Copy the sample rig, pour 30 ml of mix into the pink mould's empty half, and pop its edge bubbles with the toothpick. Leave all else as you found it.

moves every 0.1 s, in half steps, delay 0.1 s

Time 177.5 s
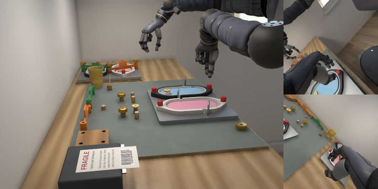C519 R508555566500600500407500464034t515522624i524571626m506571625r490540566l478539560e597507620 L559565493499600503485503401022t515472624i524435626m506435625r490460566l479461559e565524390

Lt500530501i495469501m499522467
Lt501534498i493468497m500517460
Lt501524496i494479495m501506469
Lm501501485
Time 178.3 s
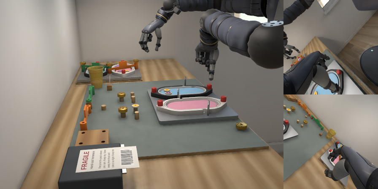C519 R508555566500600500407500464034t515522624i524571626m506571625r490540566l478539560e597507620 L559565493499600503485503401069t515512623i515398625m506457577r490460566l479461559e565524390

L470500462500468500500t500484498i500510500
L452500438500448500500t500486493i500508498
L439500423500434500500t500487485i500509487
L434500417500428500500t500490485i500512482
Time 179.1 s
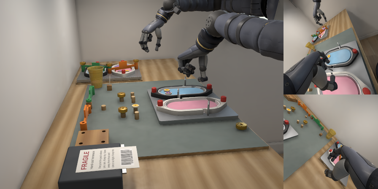C519 R508555566500600500407500464034t515522624i524571626m506571625r490540566l478539560e597507620 L539566467497600502557503418026t516481607i516425608m506456575r490460566l479461559e580522371

L431502417500426500500t500497499i500502499m500500499
L431500417498428501500t500501500i500502500
L431500417498428501500t499502499i500502499
L431500417498426501500t500496499i501506498m500500498r500499498l500500499e492500507
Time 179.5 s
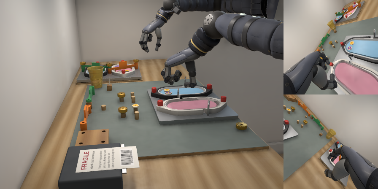C519 R508555566500600500407500464034t515522624i524571626m506571625r490540566l478539560e597507620 L524566449496600500591503460021t516478606i517429607m506456574r490460566l479461559e584523367

L432502418500426500500t501497500i500501500m500500501r500500501l500500501e486500512
L432500418501428502500t500497500i500503500m501500500r500500499l500500499e482498516
L431502417498428501500t500500501i499497501m500500501r500500501l500500501e476500521
L431500417498428501500e468502530
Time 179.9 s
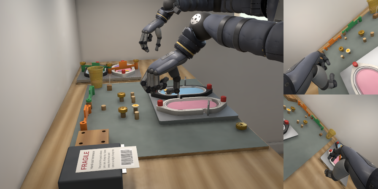C519 R508555566500600500407500464034t515522624i524571626m506571625r490540566l478539560e597507620 L509566431496600499599504513017t517476606i517432607m506457574r490460566l479461559e582523369

L432500418498426501500e463502537
L432500418500426500500e460500542
L431502420500428500500e457496548
L437502427498434501500e455492552
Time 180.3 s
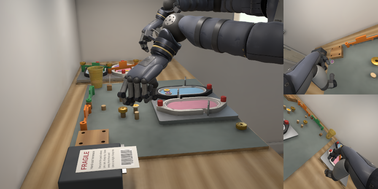C519 R508554566500600500407500464034t515522624i524571626m506571625r490540566l478539560e597507620 L494566413497600497578504563019t516476607i517430607m506456574r490460566l478461560e575523376

L446504438498442501500
L462516456498460501500
L476532473498476501500
L488548486500488500500
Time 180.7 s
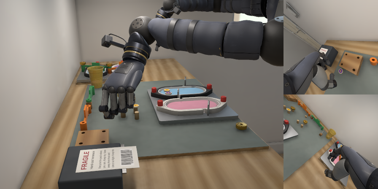C519 R508555566500600500407500464034t515522624i524571626m506571625r490540566l478539560e597507620 L482567399498600496545504589019t516476607i517429607m506456574r490460566l478461560e567522386

L496560495
L500560500
L500550503
L501530502
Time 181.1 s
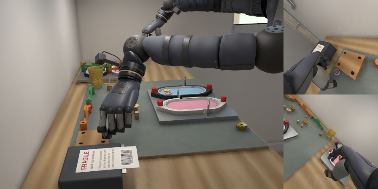C519 R508555566500600500407500464034t515522624i524571626m506571625r490540566l478539560e597507620 L481579397499600496540504591019t516476607i517429607m506456574r490460566l478461560e566527389

L501512502
hold
hold
hold
L500512500
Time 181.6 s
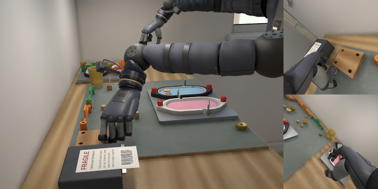C519 R508555566500600500407500464034t515522624i524571626m506571625r490540566l478539560e597507620 L481583397498600496540504591019t516476607i517429607m506456574r490460566l478461560e566529390

L500524500
L502530499
L502526499
L500516500
